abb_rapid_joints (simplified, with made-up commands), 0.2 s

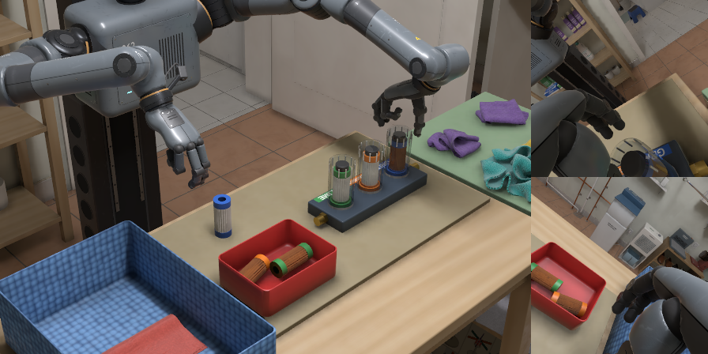R joints 68 87 -47 112 -101 75 -135, 537 -207 1077, 0 0 -100, 100 0 0, 48, tips 17 14 123, 26 79 125, 6 79 125, -13 40 67. L joints 105 41 -134 40 155 -114 -164, 590 350 1001, -1 0 -100, 98 20 -1, 71, tips 17 -3 124, 28 -90 125, 6 -90 125, -13 -40 66. Torso joints 611. Base. Camera 1738 -1019 1990, -64 54 -54, 65 76 -1
T_ROB_R: MoveAbsJ [68.3,86.6,-46.8,112.4,-101.3,75.5,-134.9], v10, fine, tool0;
T_ROB_R: g_MoveTo 48.0;
T_ROB_R: Set_thumb [16.8,14.4,123.2];
T_ROB_R: Set_index [26.4,78.7,124.8];
T_ROB_R: Set_middle [5.6,79.1,124.7];
T_ROB_R: Set_ring [-13.1,40.3,66.6];
T_ROB_L: MoveAbsJ [105.0,41.3,-133.6,40.1,155.1,-113.5,-164.3], v10, fine, tool0;
T_ROB_L: g_MoveTo 70.6;
T_ROB_L: Set_thumb [16.7,-3.3,123.9];
T_ROB_L: Set_index [27.5,-90.2,125.1];
T_ROB_L: Set_middle [5.6,-90.5,125.2];
T_ROB_L: Set_ring [-13.1,-40.1,66.3];
Set_torso [611.0];
Set_base [0.0,0.0,0.0];

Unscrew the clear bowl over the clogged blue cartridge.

T_ROB_R: MoveAbsJ [68.1,86.7,-46.9,112.5,-101.3,75.3,-134.9], v10, fine, tool0;
T_ROB_R: g_MoveTo 47.8;
T_ROB_R: Set_thumb [16.7,14.1,123.1];
T_ROB_R: Set_index [26.8,79.5,124.7];
T_ROB_R: Set_middle [5.6,79.0,124.7];
T_ROB_R: Set_ring [-13.3,40.2,65.9];
T_ROB_L: MoveAbsJ [103.0,42.2,-130.1,41.5,152.2,-111.7,-163.1], v100, fine, tool0;
T_ROB_L: Set_thumb [16.5,-3.3,123.9];
T_ROB_L: Set_index [27.2,-90.1,125.1];
T_ROB_L: Set_middle [5.6,-90.3,125.2];
T_ROB_L: Set_ring [-13.3,-40.2,65.7];
Set_torso [612.6];
Set_base [0.1,0.0,0.0];
